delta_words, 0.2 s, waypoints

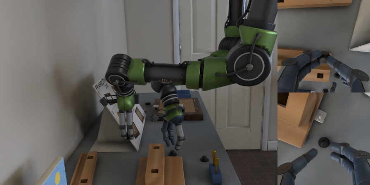R 101 433 928, 0 100 0, -42 -1 91, 25, tips 0 -21 145, 12 21 146, -12 21 146. L -56 355 863, 0 100 0, 9 0 100, 11, tips 0 14 144, 12 -13 147, -12 -14 147. Base. Camera 476, -1 24 97, 100 6 0

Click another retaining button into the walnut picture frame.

R left 6 down 16 near 4 tipaway 0 open 1t500500500i500500500m500501500 L right 0 close 11t500490496i500508497m500510496 B500500500
